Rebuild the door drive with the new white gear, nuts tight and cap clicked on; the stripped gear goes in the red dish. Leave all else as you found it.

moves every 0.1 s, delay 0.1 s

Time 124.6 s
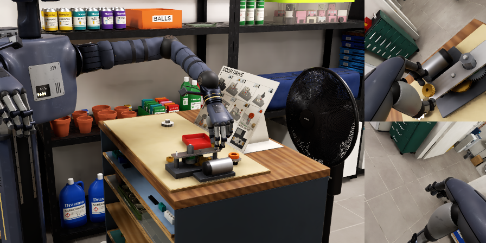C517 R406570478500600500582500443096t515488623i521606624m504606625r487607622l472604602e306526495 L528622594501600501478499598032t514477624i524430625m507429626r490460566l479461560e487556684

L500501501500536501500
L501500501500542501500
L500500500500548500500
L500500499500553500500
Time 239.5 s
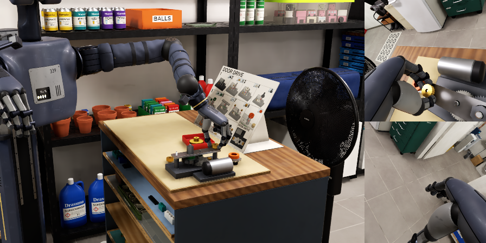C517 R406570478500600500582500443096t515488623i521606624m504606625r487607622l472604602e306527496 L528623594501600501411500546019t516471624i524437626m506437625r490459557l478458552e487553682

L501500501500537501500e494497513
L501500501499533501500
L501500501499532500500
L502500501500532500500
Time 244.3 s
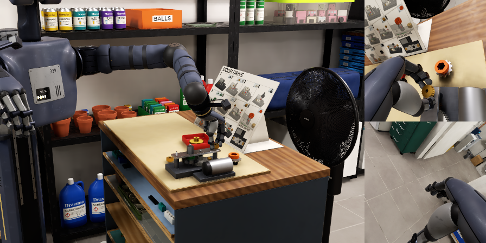C517 R406570478500600500582500443096t515488623i521606624m504606625r487607622l472604602e306527496 L528623594501600500444500417022t515474624i524438626m507438626r490459565l479461560e493556648

Lr500500497l501500497
Lt501489498i499504499m500505498r500500497
L500500501500506500500m500506498r500500497l501499497
L500500501500515500500r500500497e500494509
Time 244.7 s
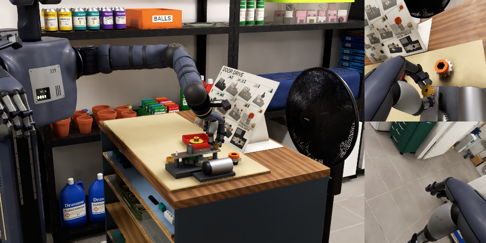C517 R406570478500600500582500443096t515488623i521606624m504606625r487607622l472604602e306527496 L528623594501600500442500418019t515471624i523437625m506437625r490459562l479461557e493556649

L501500501500528500500i500505498l500500498
L501500501500542500500t500489497r500499497l500500498
L500500501500551500500t500488497l500500498e495492545
L500500501500556500500t500487496i499505498r500499497l500499498
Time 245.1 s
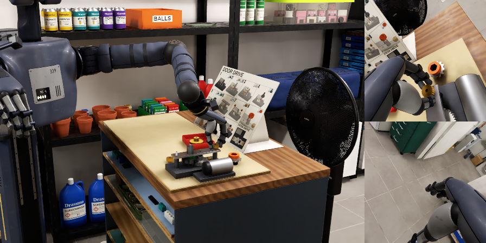C517 R406570478500600500582500443096t515488623i521606624m504606625r487607622l472604602e306527496 L528623594500600500411500455018t515471625i524438625m506438625r490459559l479460554e492553662

L500500500501558500500t500486496m500506497l500499498
L500500500501558500500r500499498e487502547
L501500501500553500500t499487497l500499499e487497538
L501500501499545500500
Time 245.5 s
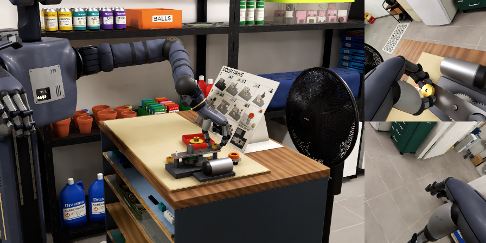C517 R407570478500600500582500443096t515488623i521606624m504606625r487607622l472604602e306527496 L528623594500600501407500537018t516470624i524437625m506437625r490458556l478459552e488552681

L500500501499538500500
L501500501499535500500
L501500501500533500500e498499504
L501500500500532500500
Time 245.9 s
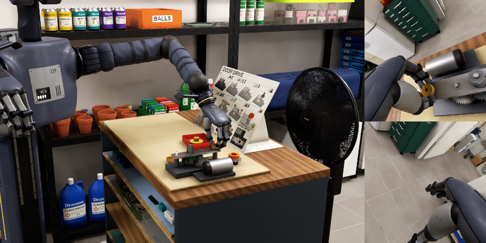C517 R407570478500600500582500443096t515488623i521606624m504606625r487607622l472604602e306527496 L528623594501600501442500582018t515470625i524437625m506437625r490458556l478459551e486553686

L501500500500531500500e502513498
L502500500500532501500e504526496
Re500499500 L502500500500537501500e505531490
L501500501499541501500
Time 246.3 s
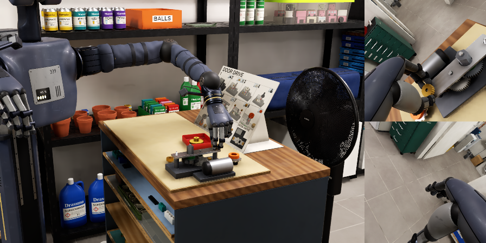C517 R406570478500600500582500443096t515488623i521606624m504606625r487607622l472604602e306527496 L528623594501600501486499599018t516470625i524437625m506437625r490458556l478459551e487561683

L501500500499537501500
L501500500500529501500t498488496m500507498r499499500
L500500500500518501500
L500500500500508500500
